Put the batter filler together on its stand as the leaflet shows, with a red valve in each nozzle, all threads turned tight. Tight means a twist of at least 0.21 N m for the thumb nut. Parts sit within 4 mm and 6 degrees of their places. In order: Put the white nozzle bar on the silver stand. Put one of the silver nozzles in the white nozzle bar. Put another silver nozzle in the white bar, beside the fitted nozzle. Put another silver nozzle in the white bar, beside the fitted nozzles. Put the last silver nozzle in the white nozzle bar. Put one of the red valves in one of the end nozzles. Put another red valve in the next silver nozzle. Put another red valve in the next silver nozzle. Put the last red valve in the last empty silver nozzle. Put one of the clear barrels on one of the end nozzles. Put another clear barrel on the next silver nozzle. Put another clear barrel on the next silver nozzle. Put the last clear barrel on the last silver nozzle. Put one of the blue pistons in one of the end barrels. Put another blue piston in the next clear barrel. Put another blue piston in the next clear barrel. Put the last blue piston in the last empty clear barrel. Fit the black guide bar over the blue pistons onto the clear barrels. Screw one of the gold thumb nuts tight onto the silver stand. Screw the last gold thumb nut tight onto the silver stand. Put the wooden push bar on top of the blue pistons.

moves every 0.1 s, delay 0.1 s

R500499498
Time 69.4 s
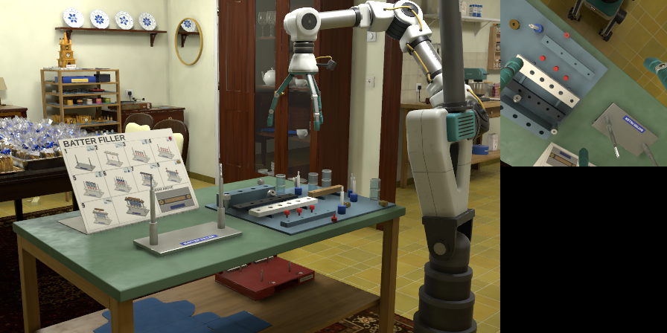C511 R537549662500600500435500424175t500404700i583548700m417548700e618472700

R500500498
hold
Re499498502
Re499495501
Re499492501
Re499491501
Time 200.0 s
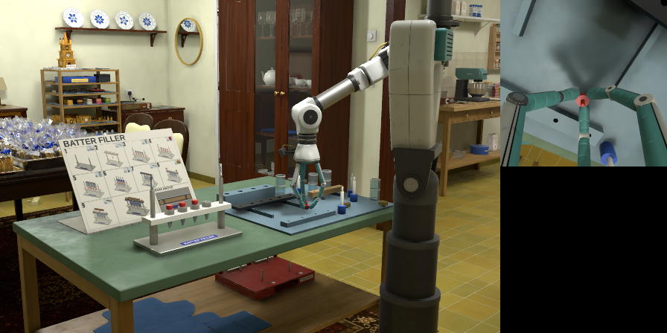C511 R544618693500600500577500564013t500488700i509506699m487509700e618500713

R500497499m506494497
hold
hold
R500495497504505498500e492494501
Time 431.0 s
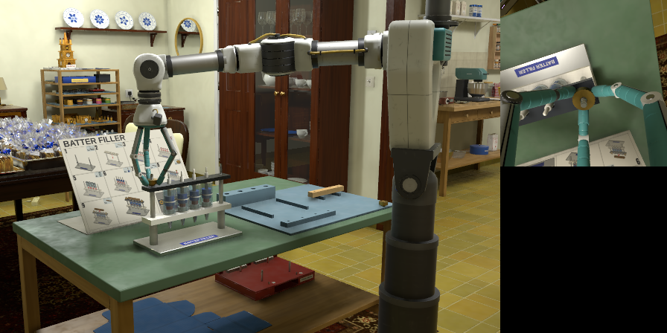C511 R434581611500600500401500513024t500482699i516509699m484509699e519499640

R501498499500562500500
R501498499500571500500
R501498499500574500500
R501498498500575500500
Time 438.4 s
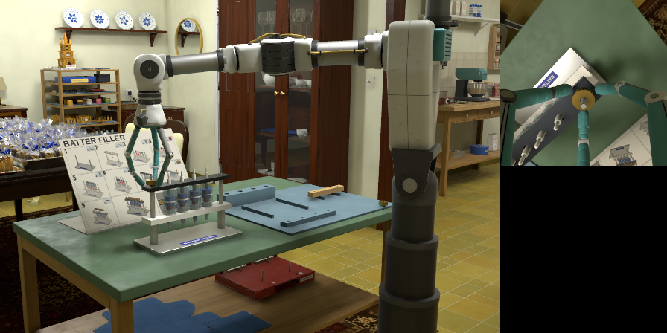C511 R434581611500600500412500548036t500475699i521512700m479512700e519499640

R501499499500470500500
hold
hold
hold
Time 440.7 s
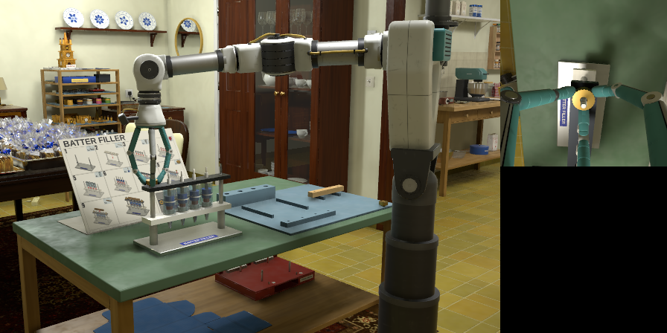C511 R434581611500600500484500599025t500481699i516510699m484509699e519499640

R501499498500575500500t500510497i486492495m513491495
R501499498500575500500
R501499498500575500500
R501498498500575500500
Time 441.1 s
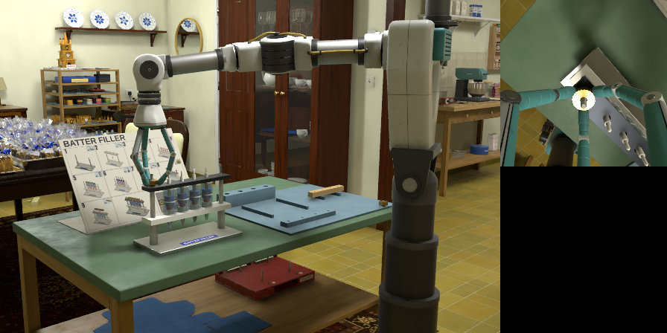C511 R434581611500600500561500579025t500481699i516510699m484509699e519498639

R501498498500575500500
R501498499500576499500t500511497i484491494m514490494
R501499498500576499500t500512496i482490493m517489493
R501499498500575500500
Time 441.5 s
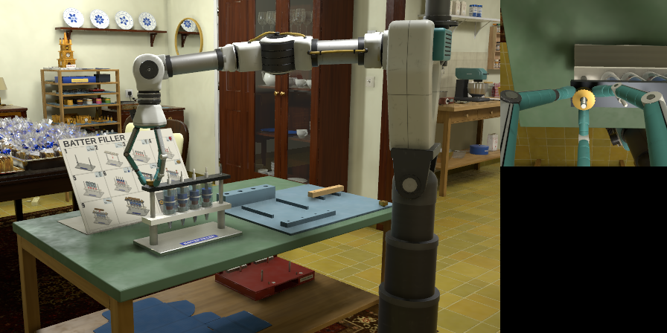C511 R434581611500600500599500510024t500481699i516510699m484509699e519498639

R501498498500575500500t500513496i481489493
R501498499500575500500t500514496i480489493m518488493
R501498499500575500500t500515495i479488492m519487492
R501498499500575500500
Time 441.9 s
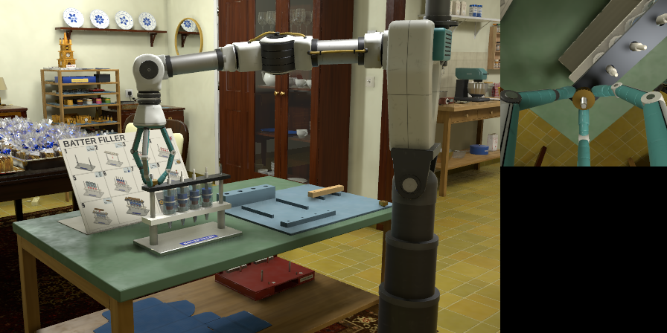C511 R434581611500600499576499434024t500482699i516509699m484509699e519498639

R501498498500575500500
R501499498500575500500
R501499498500575500500
R501498498500575500500
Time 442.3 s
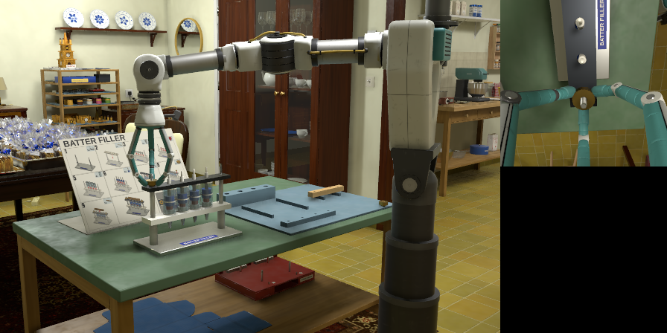C511 R434581611500600500504500400024t500481699i516509699m484509699e519498640

R501498499500575500500
R501498499500576500500
R501498499500572500500
R501498499500553500500
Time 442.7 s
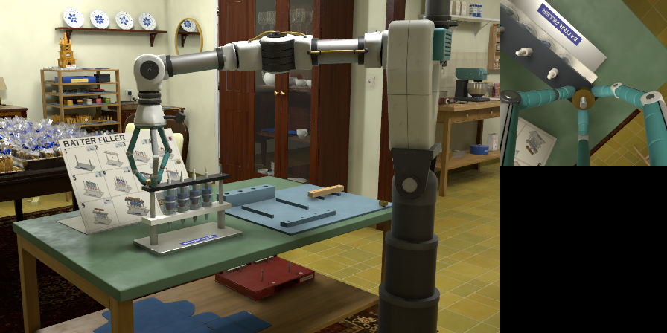C511 R434581611500600500430500428024t500481699i516509699m484509699e519498640

hold
R502498499500513500500
hold
hold
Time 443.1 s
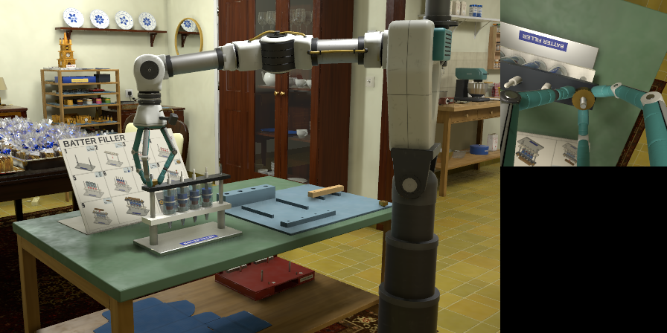C511 R434581611500600500409500458024t500481698i516509699m484509699e519497640

hold
R501498498t500511497i485491494m515491494
Rt500504499i495497498m505497498
Rt500499500i501500500m499500500
Rt500499500i501501500m499501500
Rt500498500i501501500m499501500
Rt500498500i502501500m498501500
Rt500498500i502501500m498501500
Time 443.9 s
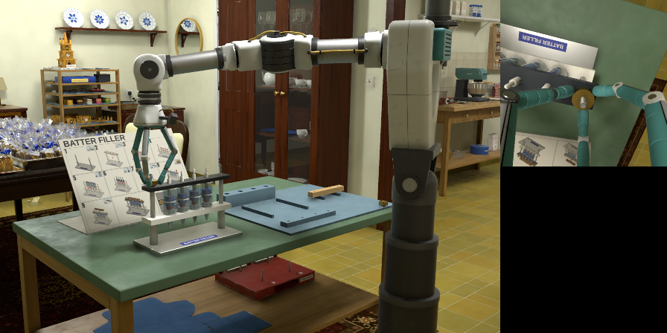C511 R434581611500600500409500458030t500478699i518511699m481510699e519497640

Ri503501500m497501500
R501499499500499500500t500499500m498501500
R502499499500494500500t500499500i502501500m499501500
R502499499500486500500t500498500
R502499499500467500500
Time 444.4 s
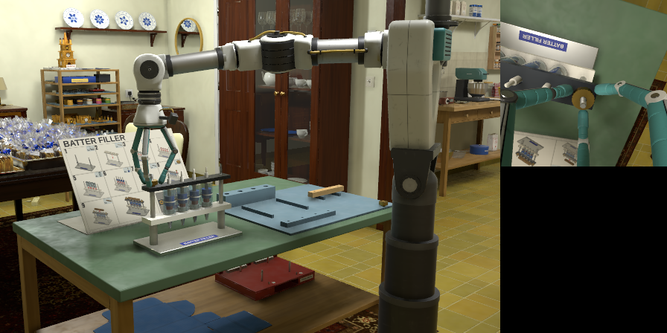C511 R434581611500600500410500455035t500476699i521512699m479512699e519497640

R501499499500449500500
R501500499500434500500
R501499498500428500500
R501499498500425500500
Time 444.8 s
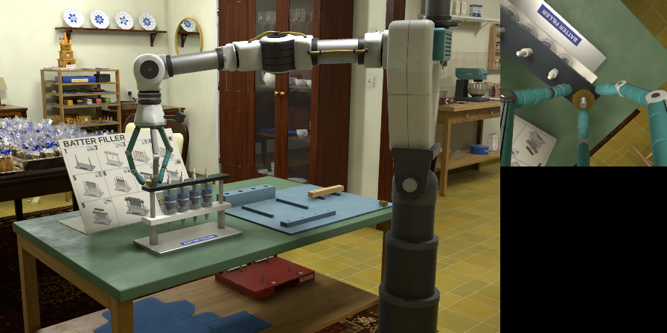C511 R434581611500600499446499416036t500475699i521512699m479512699e519498640

R501499498500425501500
R501499499500425501500
R501499499501425501500
R501499499501425500500
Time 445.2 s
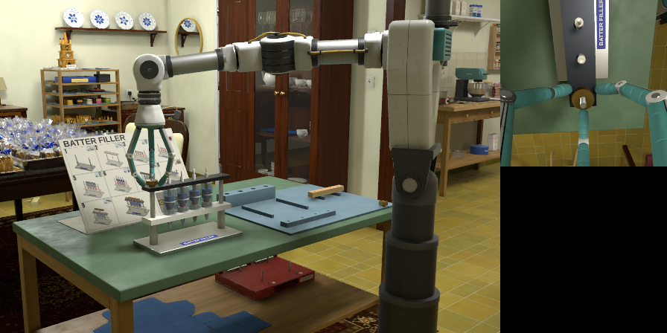C511 R434581611500600499524499403036t500475699i521512699m479512699e519498640

R501499498501424500500
R501499498500424500500
R501499498500424500500
R501498499500425500500
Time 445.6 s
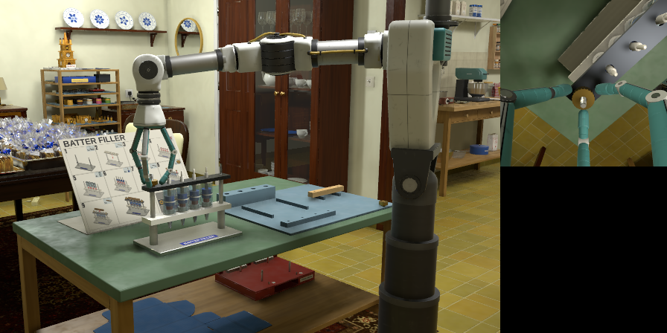C511 R434581611501600500587499451036t500475699i521512699m479512699e519499639

R501498499500425501500
R501499499500425501500
R501499499500424501500
R501499499500424500500
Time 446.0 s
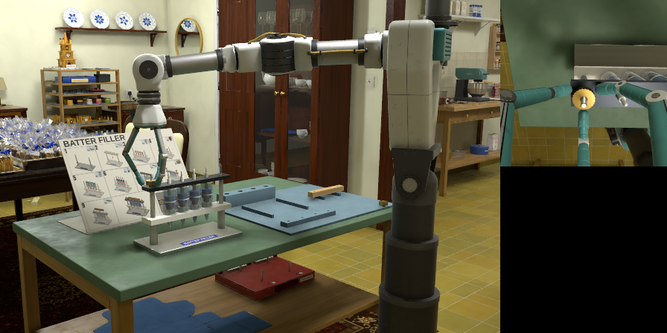C511 R434581611500600500595500530036t500475699i521512699m479512699e519499639

R501499498500424500500
R501499498500425500500
R501499498500425500500
R501499499500425501500
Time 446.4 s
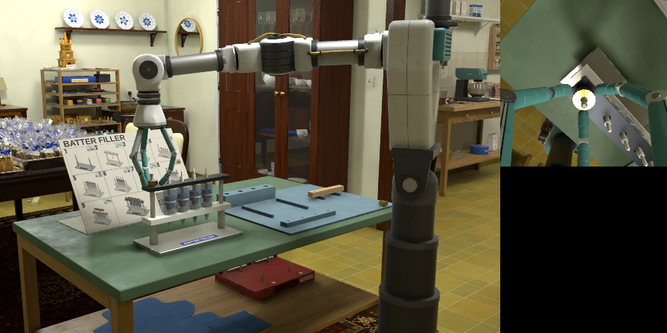C511 R434581611500600500542500591036t500475699i521512699m479512699e519499639

R502499499500424501500
R502499499500424501500
R502499499500424500500
R501499499501425500500
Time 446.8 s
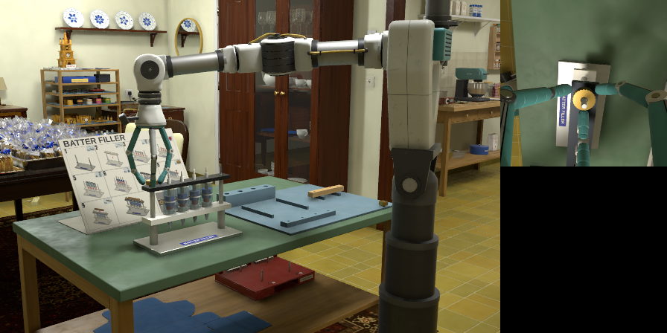C511 R434581611500600500462500593036t500475699i521512699m479512699e519499640

R501499499501425500500
R501499498500425500500
R501499499500428500500
R501499499500447500500
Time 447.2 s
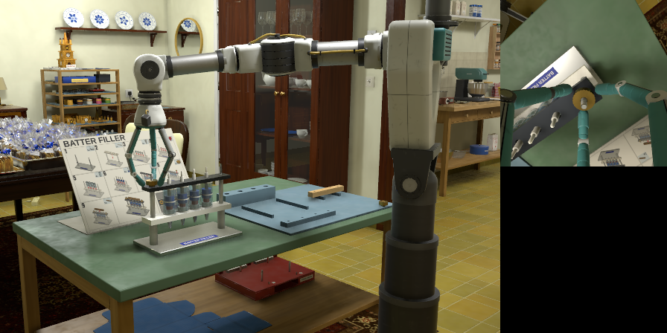C511 R434581611500600500407500536036t500475699i521512699m479512699e519499640

hold
hold
R501499498500496500500
hold
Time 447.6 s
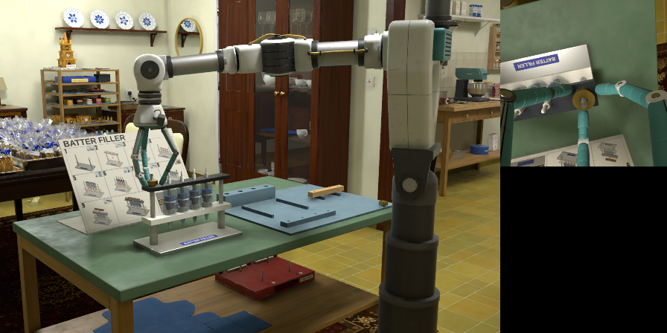C511 R434581611500600500400500501036t500475699i521512699m479512699e519500640

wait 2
Rt500501500i498499500m502499500
Rt500504500i496498500m504498500
Rm504498500
Rt500504500i496498500m504498500
